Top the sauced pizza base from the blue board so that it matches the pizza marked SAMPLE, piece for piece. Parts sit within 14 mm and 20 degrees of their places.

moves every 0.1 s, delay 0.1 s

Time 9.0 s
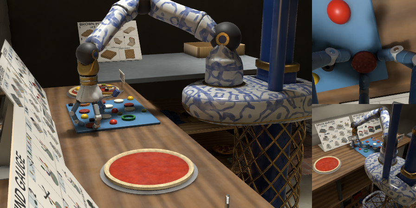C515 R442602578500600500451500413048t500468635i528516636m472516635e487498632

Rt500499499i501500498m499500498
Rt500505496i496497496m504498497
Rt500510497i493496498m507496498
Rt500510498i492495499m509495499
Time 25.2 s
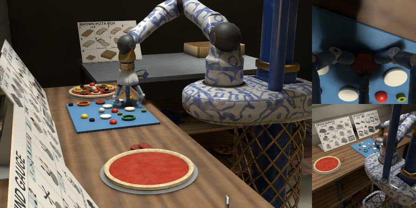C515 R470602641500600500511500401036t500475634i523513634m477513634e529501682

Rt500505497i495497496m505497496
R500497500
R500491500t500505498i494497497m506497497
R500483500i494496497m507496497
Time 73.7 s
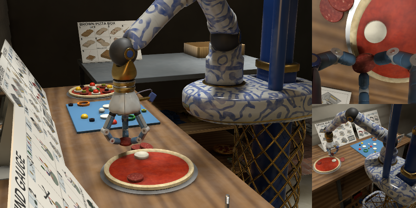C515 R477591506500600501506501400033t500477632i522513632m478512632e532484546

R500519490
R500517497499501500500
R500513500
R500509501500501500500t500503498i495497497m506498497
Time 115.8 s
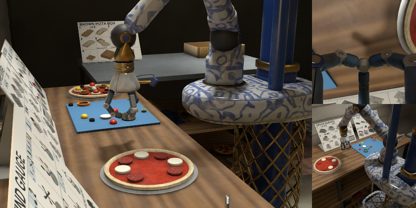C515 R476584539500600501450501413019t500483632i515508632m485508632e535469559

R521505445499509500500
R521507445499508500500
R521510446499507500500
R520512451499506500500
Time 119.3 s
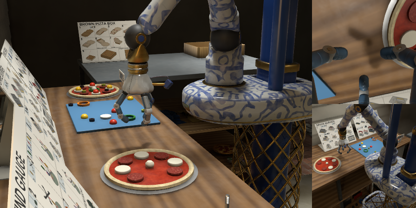C515 R485584539500600499448499415058t500463638i532518638m468518639e539465562

R487502564501491500500e483490526
R486503565501492500500e481493526
R486504564501492500500
R488506562501493500500
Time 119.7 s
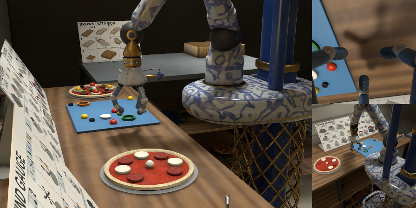C515 R479585568499600499461499408058t500463638i532518638m468518639e531460574

R489507555501495500500
R491508545501496500500
R494510531501498500500
R496510519
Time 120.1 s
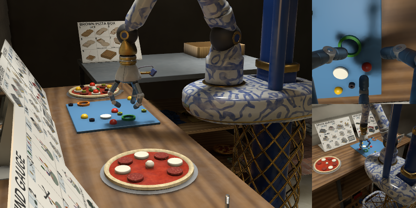C515 R474588592499600500469499405058t500463638i532518638m468518639e522460585

R498506509
hold
hold
hold
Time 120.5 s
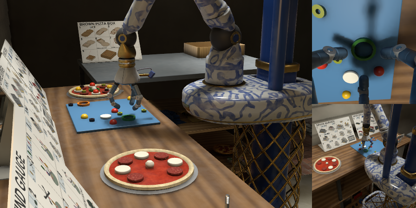C515 R473591597500600500470500405058t500463638i532518638m468518639e519461587

R500510501
R501519501e486511496
R500519501
R500514500
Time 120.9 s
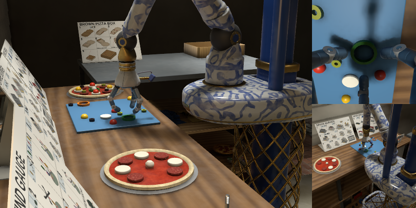C515 R473595598500600500469500405058t500463638i532518638m468518639e515464586

R500510500
R500508500t500502498i498499497m502499497
R500505500t500502499i497499499m502499499
R500503500t500505498i494497498m506497498
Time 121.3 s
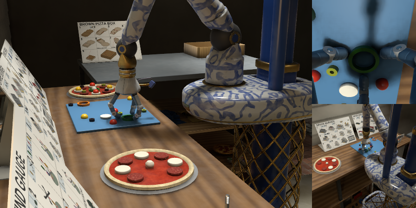C515 R473601597500600500469500405057t500464638i532518638m469518638e511467586

R500503500t500502497i498499497m502499497
R500503500t500501500i498499499m502499499
Rt500502501i496498499m504498499
Rt500505501i493496499m506496499
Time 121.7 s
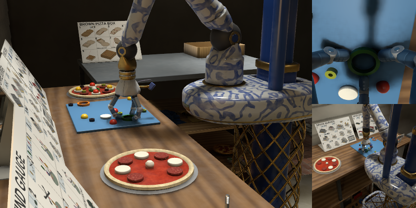C515 R473602597499600500469500405050t500466635i528516635m472516635e510468586

Rt500505499
Rt500506497i493496496m507496496
hold
R500497500
R500491500t500505497i495497497
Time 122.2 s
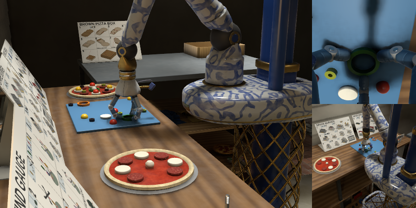C515 R473602597499600500469500405047t500468636i527515635m473516635e510468586

R500482500
R500477500
R501484500
hold
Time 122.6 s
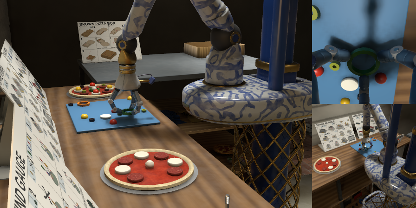C515 R473595597499600500469500405047t500468635i527516634m473516635e516464586

hold
hold
R501493494
R503487485
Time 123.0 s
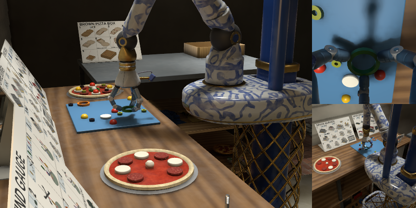C515 R473594597499600500469500405047t500468635i527516634m473516635e517463586

R505486473500502500500m505496498
R507487462500503500500
R509488451500504500500e523498477
R511490444500506500500e524500474
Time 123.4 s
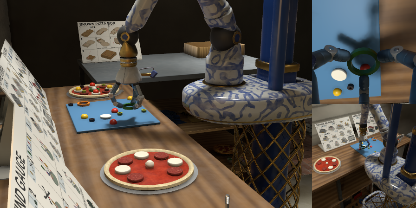C515 R475588586499600500467500406047t500468635i527516634m473516635e524460582

R512493442500507500500e521503475
R512495442499508500500e519505476
R512497442499508500500
R512499442499508500500
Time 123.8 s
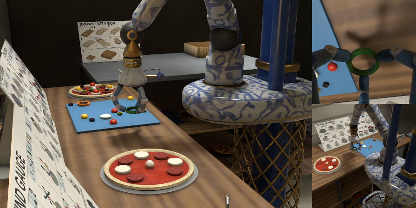C515 R480585561499600501457500410047t500468635i527516634m473516635e534461570

R511500442499509500500
R511501441499509500500
R512503441499508500500e514519472
R512505442499508500500
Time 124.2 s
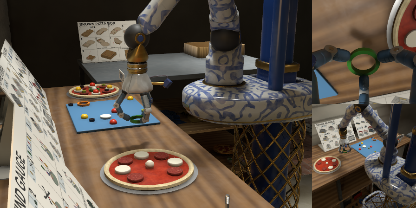C515 R486585531500600501444500417047t500468635i527516634m473516635e542469555

R512507443499507500500
R511509444499506500500
R510511448499505500500
R508514454499504501500
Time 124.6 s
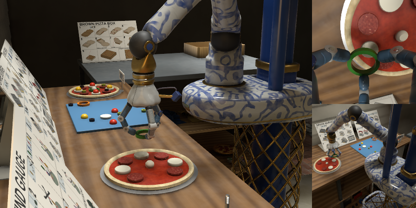C515 R491587509500600501436501423047t500468635i527516634m473516635e545478546

R506518466e502526482
R504521477e500523486
R501521488e497517491
R499519497e496511494
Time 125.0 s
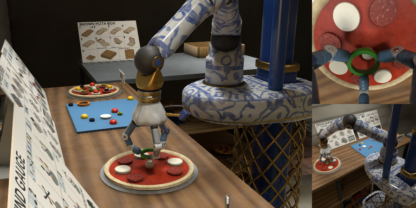C515 R494595493500600501434501425047t500468635i527516634m473516635e546489538

R499514501499500500500
R499509501t500504499i496497499m504497499
R499505501t500501500i499499500m501499500
Rt500499501i500500501m500500501
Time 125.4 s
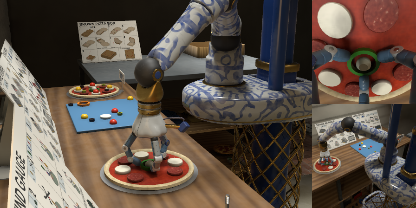C515 R494602492500600501433500425047t500468635i527516634m473516635e545493536

Rt500499502i501501502m499501502
Rt500500501i501501502
hold
Rm500500501
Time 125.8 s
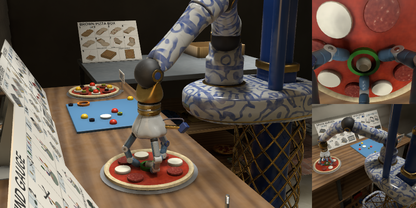C515 R494602492499600500433500425050t500467637i529517636m472517637e545493536

hold
Rt500499500
R500499500
R500491500t500498501
R499481502t500501498i499499497m499500497
R494474512t500508496i494497496m505497495
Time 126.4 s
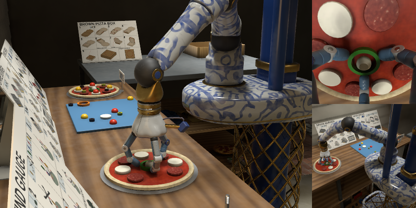C515 R494600492499600500433500425051t500466637i529517637m471517638e545492537

R487472524500498500500t500511496i491495497m508495496
R480476538500495500500t500499500i501500500m499500500
R474483548500493499500t500500497i498499497m502499497e487477520
R472488552501492499500t500497499i497498499m504498499
